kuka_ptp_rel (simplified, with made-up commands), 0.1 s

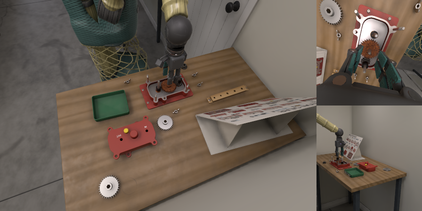R joints 155 3 -62 111 25 -56 -97, 430 -682 120, 0 0 -100, -39 92 0, 44. Torso joints 432. Base. Camera 370 -1129 672, 1 47 -88, 100 4 4

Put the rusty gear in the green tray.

PTP_REL {A1 -0.21, A2 0.69, A3 0.49, A4 0.63, A5 0.19, A6 1.43, A7 -0.19}
